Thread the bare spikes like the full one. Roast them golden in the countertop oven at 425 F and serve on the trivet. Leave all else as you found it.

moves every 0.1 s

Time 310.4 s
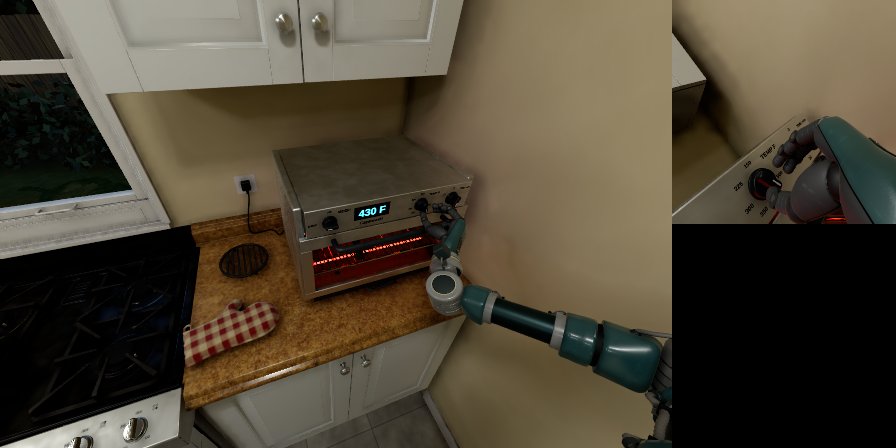C537 R561593383468500595588463530021t515529624i523564625m506565626r490540566l479539560e609583276 E486537

R494499512e494504509
R495498510
R496498506
hold
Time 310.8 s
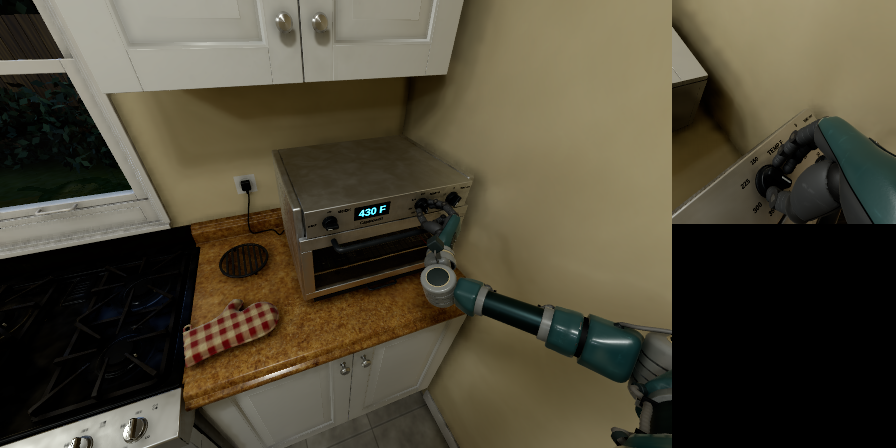C537 R560592388468500595588463530021t515529624i523564625m506565626r490540566l479539560e607585279 E486537

Ri501501500
hold
hold
hold
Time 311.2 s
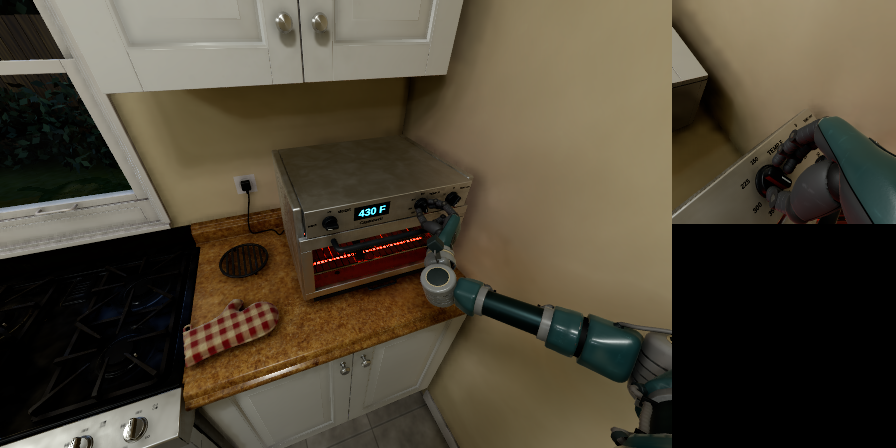C537 R559592388468500595588463530022t515529624i524565625m506565626r490540566l479539560e607585279 E486537

Rt508499500i497490498m498489496
Rt513504500i497486495m498486494
Rt514519497i497486495m499486493
Rt512519496i498486494m500487493
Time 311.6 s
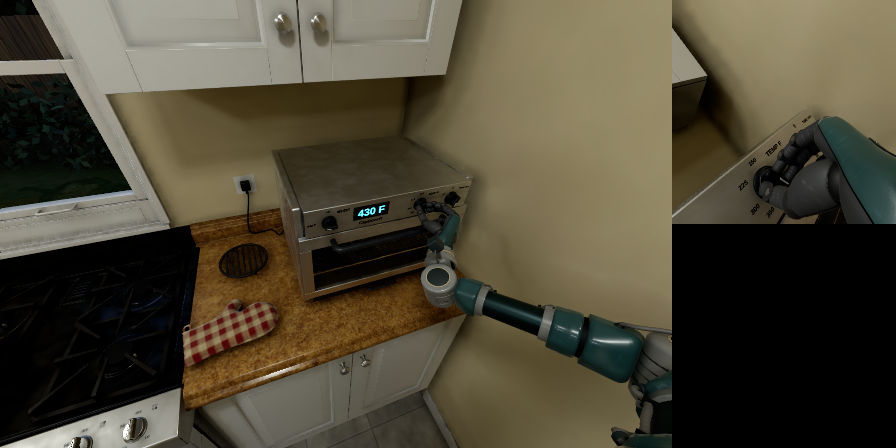C537 R560593388468500595588463530009t526531625i521555622m504555621r490540566l479539560e606585279 E486537

Rt507517496i499487493m501488492
Rt502516496
Rt493515496
Rt487517496i499490495
